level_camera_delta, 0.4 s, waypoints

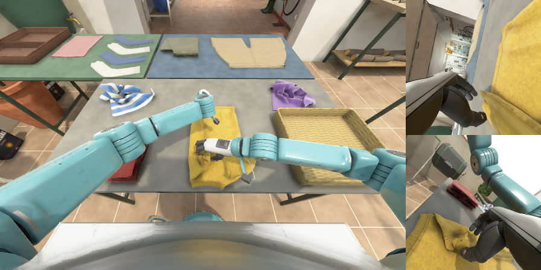R 13 482 229, -30 95 13, -87 -33 37, 41, tips 15 19 124, 21 74 125, 4 75 125. L -30 481 514, -45 81 37, -34 23 -91, 40, tips 15 -19 125, 21 -75 125, 4 -74 125. Base. Head 0 56. Camera 1331, 0 83 56, 100 0 0

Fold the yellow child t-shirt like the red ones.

R526464499493508488499t500500500i500501500m500500500 L487464492487513486499t500500500i500500500m500500500 E500499
